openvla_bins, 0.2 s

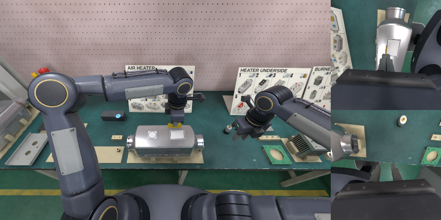R 310 116 543, 0 66 75, 99 -13 11, 30. L 43 57 572, 0 66 75, 1 75 -66, 0. Base. Head 0 49. Camera 677, 0 -66 -75

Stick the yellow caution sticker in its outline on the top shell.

128 128 128 128 128 128 70 134 130 127 128 128 128 1 128 128 128 128 128
